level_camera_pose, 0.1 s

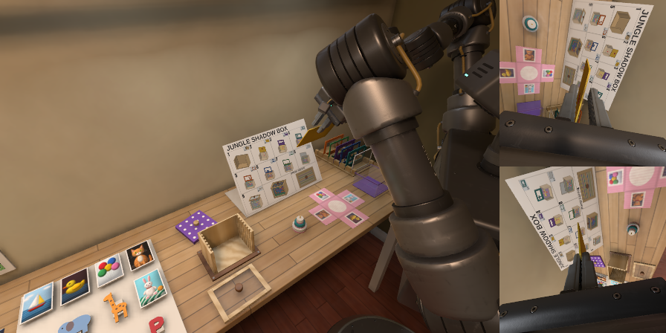R 269 343 778, -52 81 27, 46 52 -72, 1. L 200 337 728, -28 85 44, -46 -52 72, 18. Base. Camera 721, -3 55 84, 100 5 0
R567586445448581527546552428001 L550584432472585544454448572018 B500500500

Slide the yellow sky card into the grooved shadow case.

R567586444448581526546552428001
